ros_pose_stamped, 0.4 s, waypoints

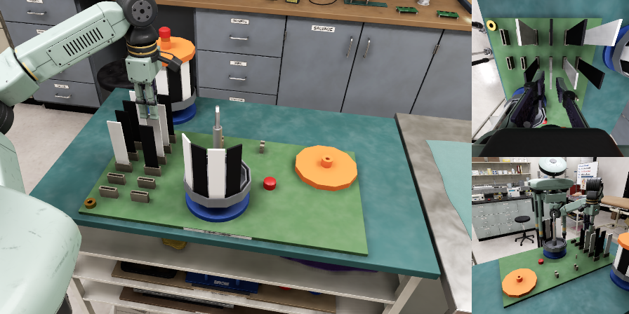R 721 26 191, 0 0 -100, 99 12 -1, 21. Base. Camera 43 -368 693, 73 19 -65, 27 -96 3
pose: {position: {x: 0.7208, y: 0.0263, z: 0.1906}, orientation: {x: -0.664, y: -0.748, z: 0.002, w: 0.001}}
gripper: {position: 0.0210}
base: {forward: 0.0000, left: 0.0000, turn_left: 0.000}

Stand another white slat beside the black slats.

pose: {position: {x: 0.7217, y: 0.0256, z: 0.1542}, orientation: {x: -0.664, y: -0.748, z: 0.000, w: -0.002}}
